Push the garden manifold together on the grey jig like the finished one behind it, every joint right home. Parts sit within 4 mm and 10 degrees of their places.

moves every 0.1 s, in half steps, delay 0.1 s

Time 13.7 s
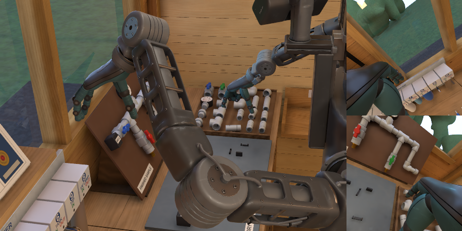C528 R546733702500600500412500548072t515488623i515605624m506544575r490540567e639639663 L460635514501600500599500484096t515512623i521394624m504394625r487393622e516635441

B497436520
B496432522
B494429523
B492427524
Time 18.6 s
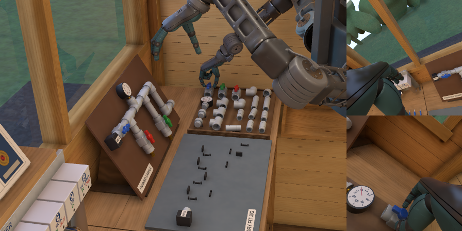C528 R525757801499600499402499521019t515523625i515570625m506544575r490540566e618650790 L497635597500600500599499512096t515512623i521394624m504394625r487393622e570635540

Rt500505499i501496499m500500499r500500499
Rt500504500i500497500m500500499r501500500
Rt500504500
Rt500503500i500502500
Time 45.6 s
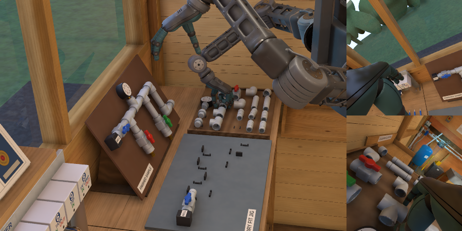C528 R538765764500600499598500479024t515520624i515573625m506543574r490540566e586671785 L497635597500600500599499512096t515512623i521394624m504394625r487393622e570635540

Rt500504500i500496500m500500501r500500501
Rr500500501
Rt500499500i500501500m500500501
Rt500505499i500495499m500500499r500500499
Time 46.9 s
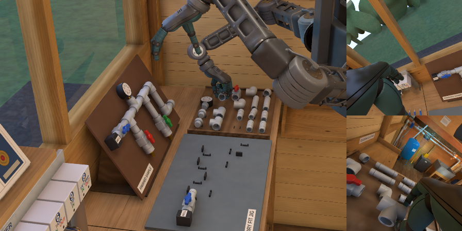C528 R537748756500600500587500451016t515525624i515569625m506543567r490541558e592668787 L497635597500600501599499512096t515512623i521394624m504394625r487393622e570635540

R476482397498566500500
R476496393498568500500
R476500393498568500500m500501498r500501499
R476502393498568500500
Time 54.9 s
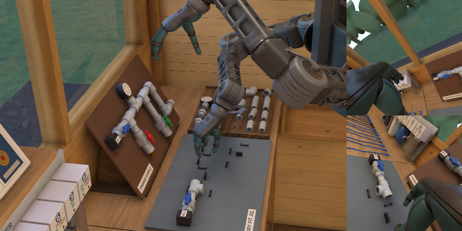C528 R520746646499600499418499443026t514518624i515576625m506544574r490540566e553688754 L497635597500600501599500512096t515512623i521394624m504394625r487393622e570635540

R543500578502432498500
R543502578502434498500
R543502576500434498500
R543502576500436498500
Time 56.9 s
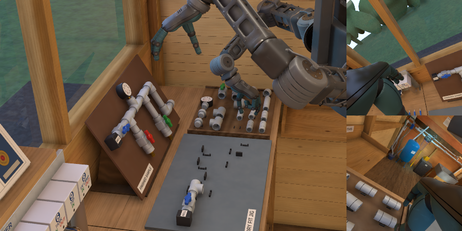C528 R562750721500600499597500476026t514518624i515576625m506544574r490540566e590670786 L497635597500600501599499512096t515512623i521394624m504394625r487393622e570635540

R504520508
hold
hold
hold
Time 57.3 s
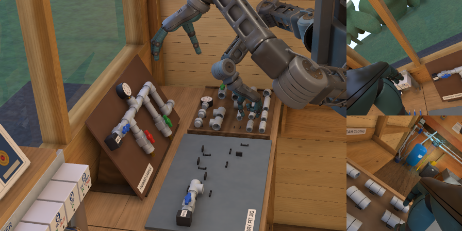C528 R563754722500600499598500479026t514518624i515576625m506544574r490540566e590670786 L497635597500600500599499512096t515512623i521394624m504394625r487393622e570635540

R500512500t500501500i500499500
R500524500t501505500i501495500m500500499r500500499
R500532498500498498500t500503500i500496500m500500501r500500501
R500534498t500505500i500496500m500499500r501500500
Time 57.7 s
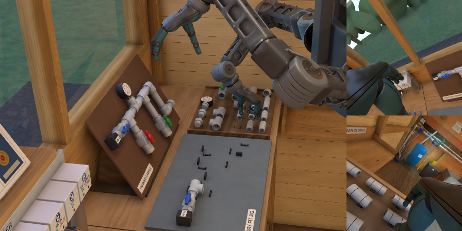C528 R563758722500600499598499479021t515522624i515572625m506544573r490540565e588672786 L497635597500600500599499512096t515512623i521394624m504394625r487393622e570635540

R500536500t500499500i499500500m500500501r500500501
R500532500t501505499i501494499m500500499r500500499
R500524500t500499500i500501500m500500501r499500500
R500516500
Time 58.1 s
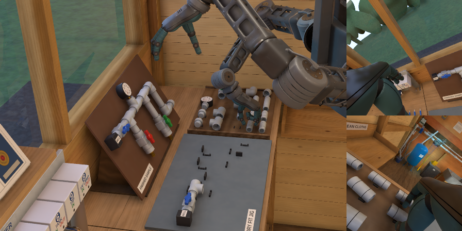C528 R563764722501600499598499480017t515524624i516569625m506543574r490540565e586674784 L497635597500600500599499512096t515512623i521394624m504394625r487393622e570635540

R500508500m500500501r500500501
hold
hold
Rt500505500i500495500
Rt500501500i500498500
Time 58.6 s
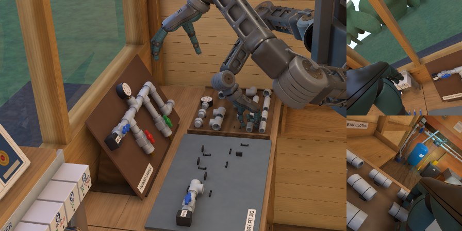C528 R563765722501600499598499480019t515523624i515571625m506543575r490540566e585674784 L497635597500600500599499512096t515512623i521394624m504394625r487393622e570635540

Rt501506499i501494499m500500498r500500499
Rt500504500i500496500m500501500
Rt500503500
Rt500502501i499498501m500500501
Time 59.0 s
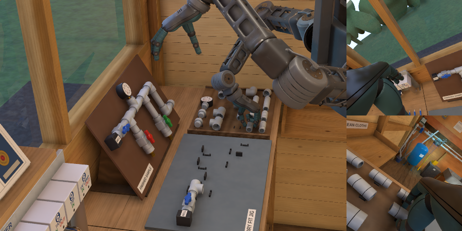C528 R563765722501600499598499480012t515528624i516566625m506544574r490540566e586674784 L497635597500600500599499512096t515512623i521394624m504394625r487393622e570635540

Rt500503500i500496500r500500501
Rt500499500i500498499
Rt500505499i501493498m500500499r500500499
Rt501512497i502488497m500500497r500500497
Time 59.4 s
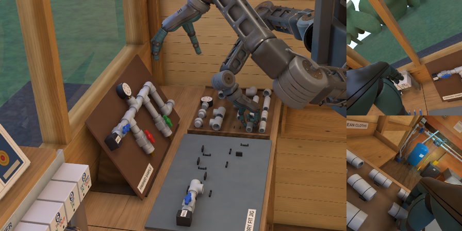C528 R563765722501600499598499480012t515527624i515565625m507543574r490540566e586674784 L497635597500600500599499512096t515512623i521394624m504394625r487393622e570635540

R500498500t501516495i502486496
R500484500m500500497r500500497
R500466500t502516495i502485495m500500497r500500497
R498444496m500500497
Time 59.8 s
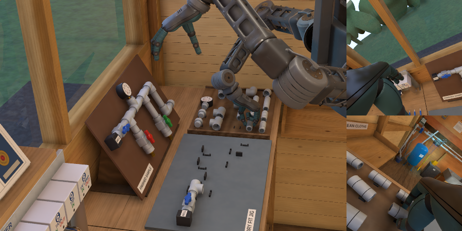C528 R563762722501600499598499480009t515529624i516563625m507544570r490540562e587673785 L497635597500600501599499512096t515512623i521394624m504394625r487393622e570635540

R493430488m500500497r500500497
R480430461m500500497
R464438434m500500497r500501497
R451460411500500500500
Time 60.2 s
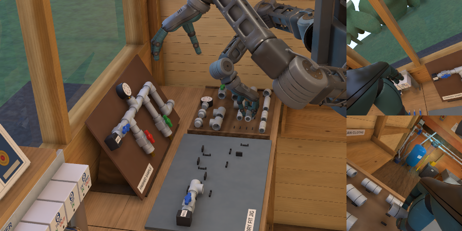C528 R561749717501600499598499480009t515529624i516563625m507544567r490541559e587671785 L497635597500600501599499512096t515512623i521394624m504394625r487393622e570635540

R446482403m500500497r500501498e405514446
R444496399
R444498399
R446500397m500501499r500501499
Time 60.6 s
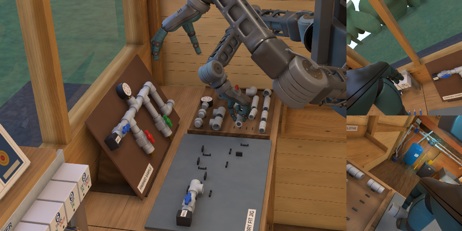C528 R548745694501600500598499480009t515529624i515563625m507544564r490542557e564675771 L497635597500600500599499512096t515512623i521394624m504394625r487393622e570635540

R446502397
R444500399e431512414
R444500399e436508410
R444500399500502502500e444506407
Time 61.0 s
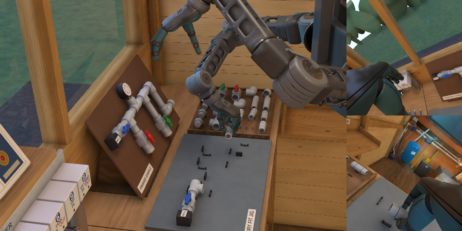C528 R537746673501600500598499480010t515529624i515563625m507545563r490543556e549679752 L497635597500600500599499512096t515512623i521394624m504394625r487393622e570635540

R446500399e452510403
R444498399e460508400
R444502399e465510392
R444506399e473508387
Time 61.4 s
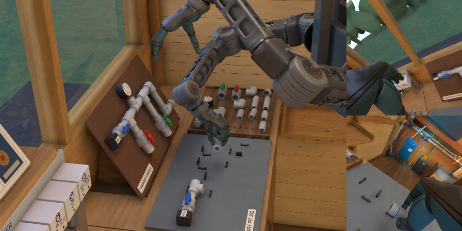C528 R526746652501600500598499479010t515529624i515563625m507545563r490543556e540681730 L497635597500600500599499512096t515512623i521394624m504394625r487393622e570635540

R446512403e481508383
R455528421e492512396
R468542440
R482548467
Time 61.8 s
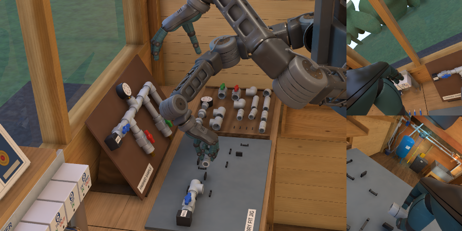C528 R517750636501600500598499479010t515529624i515563625m507545563r490543556e538682713 L497635597500600500599499512096t515512623i521394624m504394625r487393622e570635540

R491542487
R496526498
hold
hold
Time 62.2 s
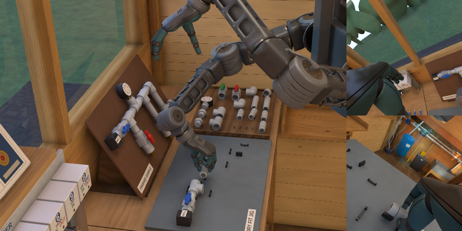C528 R516757633501600499598499479010t515529624i515563625m507545563r490543556e539686704 L497635597500600500599499512096t515512623i521394624m504394625r487393622e570635540

hold
R492504500
R486508499
R482512499
R480514499500502500500
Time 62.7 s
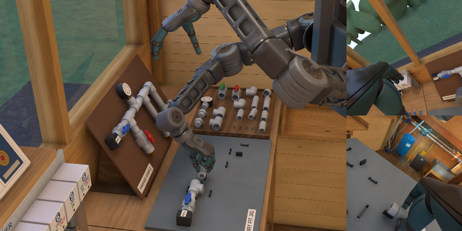C528 R514758633501600499598499479010t515529624i515563625m507545563r490543556e539687702 L497635597500600500599499512096t515512623i521394624m504394625r487393622e570635540

R478516499
R482518499
R488518499
R494518500
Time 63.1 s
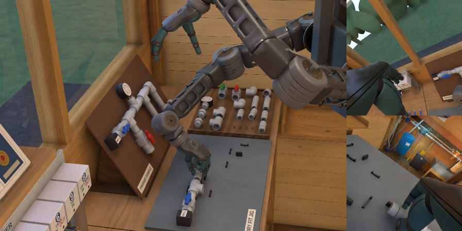C528 R510761633501600499598499478010t515529624i515563625m507545563r490543556e540688697 L497635597500600500599499512096t515512623i521394624m504394625r487393622e570635540

R498514500
R498510500
hold
R500502500
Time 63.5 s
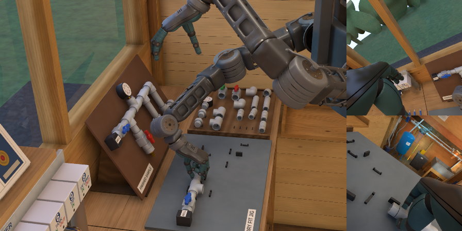C528 R509764633501600499597499478010t515529624i515563625m507545563r490543556e541689696 L497635597500600500599499512096t515512623i521394624m504394625r487393622e570635540

hold
hold
R500500498
R498498494
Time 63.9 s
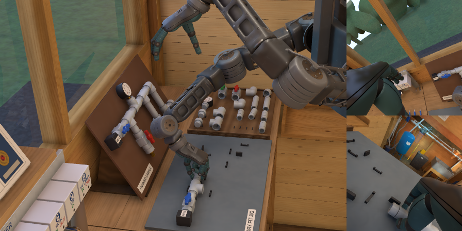C528 R509764632501600499598499478010t515529624i515563625m507545563r490543556e541690696 L497635597500600500599499512096t515512623i521394624m504394625r487393622e570635540

R497498490
R497498488
R497500488
R499500488
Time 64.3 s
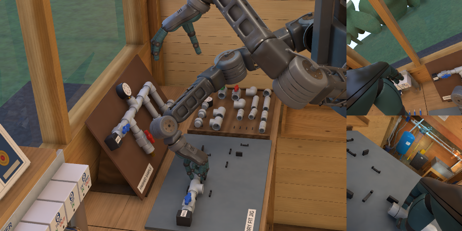C528 R509764631501600499598499478010t515529624i515563625m507545563r490543556e542689692 L497635597500600500599499512096t515512623i521394624m504394625r487393622e570635540

R499500488
R499500490
R499500490
R500500492
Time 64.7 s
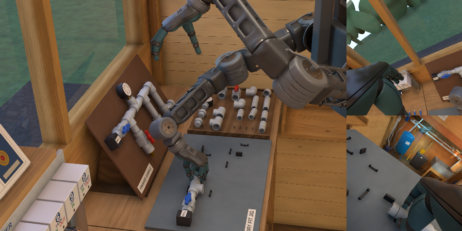C528 R509764628501600499598499478010t515529624i515563625m507545563r490543556e543689689 L497635597500600500599499512096t515512623i521394624m504394625r487393622e570635540

hold
R500500496
hold
hold
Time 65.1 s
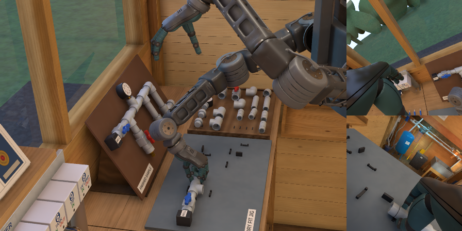C528 R508764628501600499598499478010t515529624i515563625m507545563r490543556e543689688 L497635597500600501599499512096t515512623i521394624m504394625r487393622e570635540

hold
Rt500509498i501492498
Rt500501500i500499500
Rt500498500i500502500
Rt500496500i500504500
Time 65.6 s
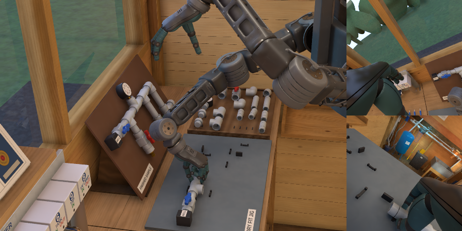C528 R508764627501600499598499478012t516528624i515564625m507545563r490543556e543689688 L497635597500600501599499512096t515512623i521394624m504394625r487393622e570635540

R500498500t500491500i500510500m500499502r500499502
Rt500490500i500511500m500499506r500499505
Rt500493500m500498507r500498506
Ri500503500m499500506r500498506
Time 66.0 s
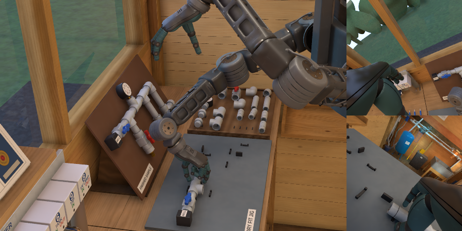C528 R508764627501600499598499478027t516518624i515576625m507543568r490541560e543689688 L497635597500600501599499512096t515512623i521394624m504394625r487393622e570635540

Rm499500505r500499505
hold
Rm500500502
Rr500500501
R500492500
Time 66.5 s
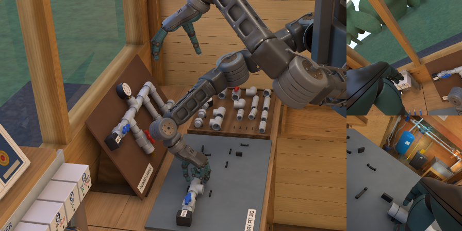C528 R508764627501600499598499478028t515517624i515576625m506543573r490540565e543689688 L497635597500600500599499512096t515512623i521394624m504394625r487393622e570635540

R500480500m500500501
R500460502e487478525
R500442504e484468535
R503432522e479466557
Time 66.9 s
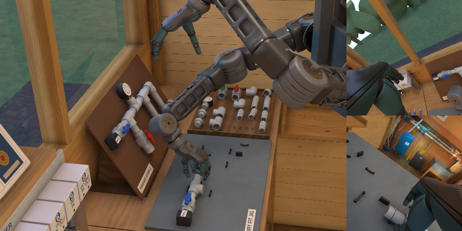C528 R509758627501600499598499478028t515517624i515576625m506543574r490540566e541687691 L497635597500600500599499512096t515512623i521394624m504394625r487393622e570635540

R511436551e479470591
R517450581e487478617
R522472599e497486622
R526488605e509492622
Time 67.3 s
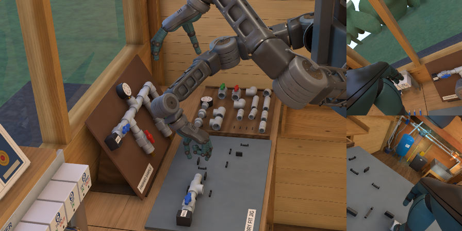C528 R511746642500600499598500478028t515517624i515576625m506543574r490540566e537680714 L497635597500600501599500512096t515512623i521394624m504394625r487393622e570635540

R526500607e517494613
R526502607e522494605
R524500607e528494599
R524500607e534494594
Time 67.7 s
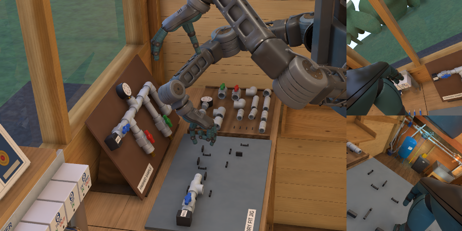C528 R517745664500600499598500478028t515517624i515576625m506543574r490540566e542679737 L497635597500600501599500512096t515512623i521394624m504394625r487393622e570635540

R524500607e540488592
R526500607
R524500607
R524502605
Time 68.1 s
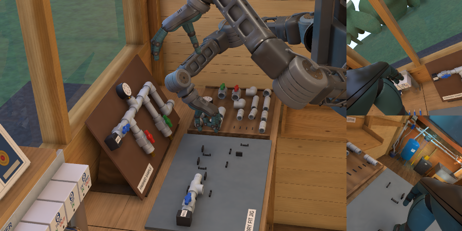C528 R522745687500600499598500478028t516517624i515576625m506543574r490540566e551677755 L497635597500600501599499512096t515512623i521394624m504394625r487393622e570635540

R524500605500498500500
R524500607e558480569
R524500607
R524500607
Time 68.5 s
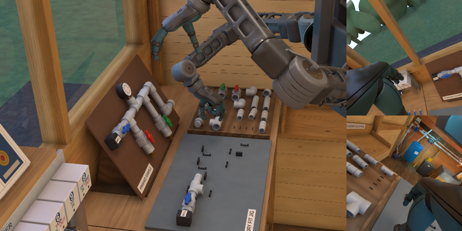C528 R526745709499600499598500479028t516517624i515576625m506543574r490540566e563674770 L497635597500600501599500512096t515512623i521394624m504394625r487393622e570635540

R526504605
R524510599
R519520585
R514528563
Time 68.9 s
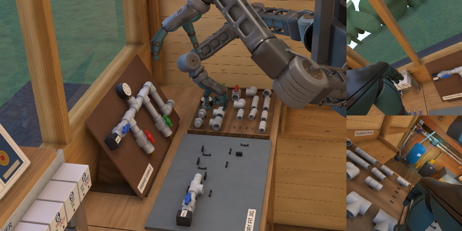C528 R531747727500600499598500479028t516517624i515576625m506543574r490540566e572673777 L497635597500600501599499512096t515512623i521394624m504394625r487393622e570635540

R508532536
R503528516
R502516506
hold
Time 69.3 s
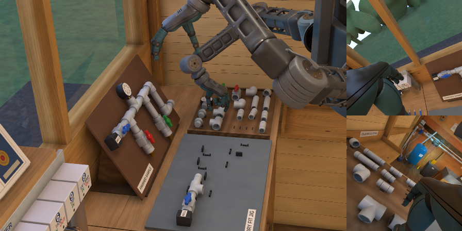C528 R532753734500600499598500479028t516517624i515576625m506543574r490540566e577673780 L497635597500600501599499512096t515512623i521394624m504394625r487393622e570635540

hold
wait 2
R498510500
R498522500500498500500
R500532500
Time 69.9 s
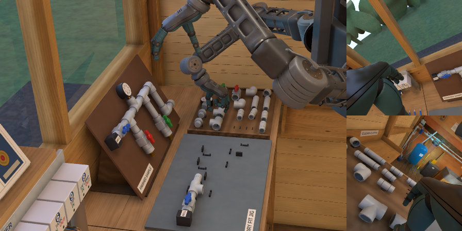C528 R532755734500600499598500479028t516517624i515576625m506543574r490540566e576674779 L497635597500600500599499512096t515512623i521394624m504394625r487393622e570635540

R500536500
R500536500e490506493
R500532500e490504493
R500524500
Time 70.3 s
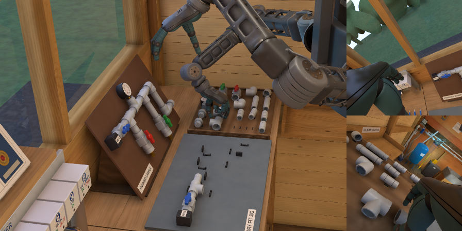C528 R532762734500600499598500479028t516517624i515576625m506543574r490540566e574676778 L497635597500600500599499512096t515512623i521394624m504394625r487393622e570635540

R500516500
R500508500
hold
hold
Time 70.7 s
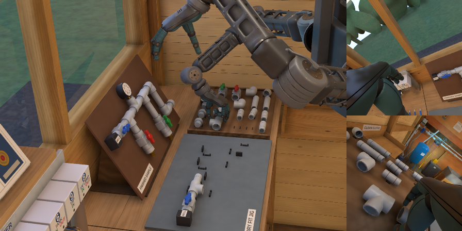C528 R532764734500600499598500479028t516517624i515576625m506543574r490540566e574676777 L497635597500600500599499512096t515512623i521394624m504394625r487393622e570635540

hold
Rt500511500i500489500
Rt500504500i500496500
Rt500503500i500497500
Ri500497500
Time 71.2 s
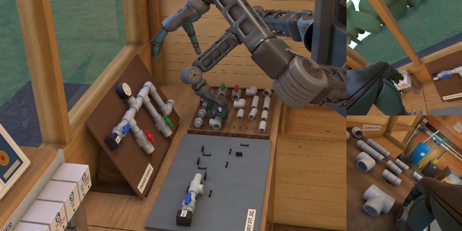C528 R532764734500600499598500479020t516522624i515571626m506543574r490540566e574676777 L497635597500600500599499512096t515512623i521394624m504394625r487393622e570635540

Rt500507499i500491498m500500499r500500499
Rt500513497i501486496m500500497r500500497
Rt501516497i502485496m500500497
Rm500500497r500500497
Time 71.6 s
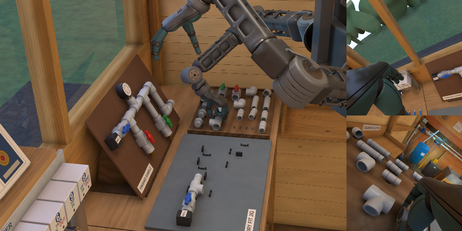C528 R532764734500600499598500479017t515523624i515568625m506543572r490540564e574676777 L497635597500600500599499512096t515512623i521394624m504394625r487393622e570635540

R500492500t501515496m500500497r500500497
R500478500m500500497
R500456498i501485496m500500497r500500497
R500438494
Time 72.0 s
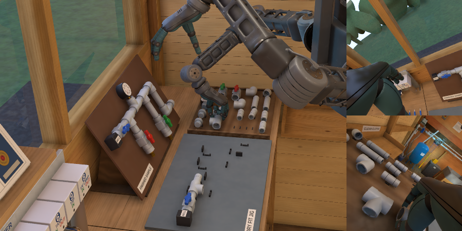C528 R532760734500600499598500479016t515524624i515568625m506543568r490540560e575675778 L497635597500600501599499512096t515512623i521394624m504394625r487393622e570635540

R494430474t501514497i502485496m500500497r500501497
R491434444
R487450415m500500497r500501498
R484474399e444500461
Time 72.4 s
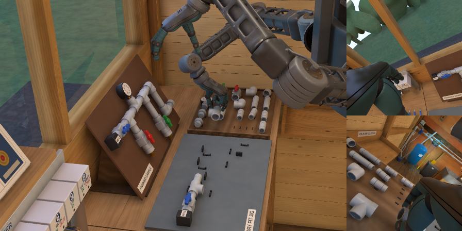C528 R531747724500600499598500479017t515524624i515568625m506543565r490541557e572673777 L497635597500600500599499512096t515512623i521394624m504394625r487393622e570635540

R481490391
R479498391m500501499r500502499
R483500391
R483500391
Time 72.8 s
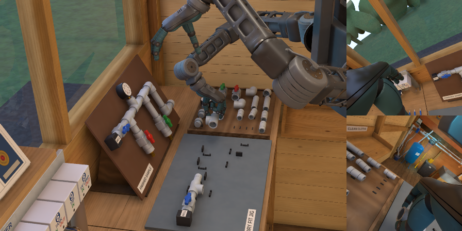C528 R527745701500600499598500480017t515524624i515568625m506544563r490543556e559675766 L497635597501600500599499512096t515512623i521394624m504394625r487393622e570635540

R481500391e444512431
R481500391e443508423
R481500391e449508421
R481500391e455512419
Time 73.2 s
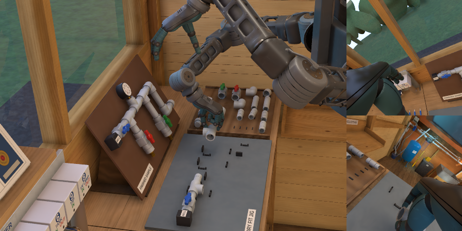C528 R524745679500600500598500480017t515524624i515568625m506544563r490543556e548678751 L497635597500600500599499512096t515512623i521394624m504394625r487393622e570635540

R481504391498502500500e459514412
R482510393e465514410
R484522405
R490540426
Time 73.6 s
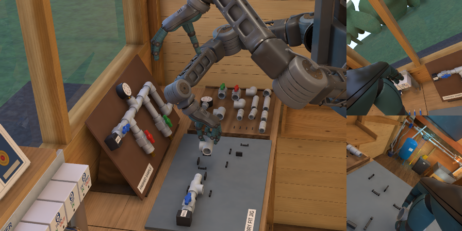C528 R520747659501600499598499479017t515524624i515568625m506544563r490543556e542680737 L497635597500600500599499512096t515512623i521394624m504394625r487393622e570635540

R493546452
R497544476
R498532492
hold
